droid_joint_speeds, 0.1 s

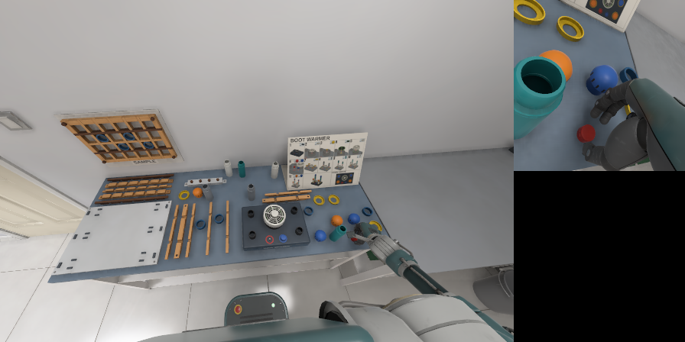R joints -28 52 -6 87 11 -28 63, 332 -487 37, 0 -1 -100, 87 -49 0, 33, tips 15 23 125, 24 71 126, 6 71 125, -10 41 66, -22 39 60. Torso joints 902. Base. Camera 126 -13 837, 62 -5 -78, -9 -100 0

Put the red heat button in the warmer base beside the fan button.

[0.12, -0.10, -0.08, -0.19, -0.05, 0.10, -0.05, 0.66, 0.000, 0.000, 0.000, 0.000, 0.000, 0.000, 0.000, 0.000, 0.000, 0.000, 0.000, 0.000, 0.000, 0.000, 0.000, 0.000, 0.000, 0.000, 0.00]
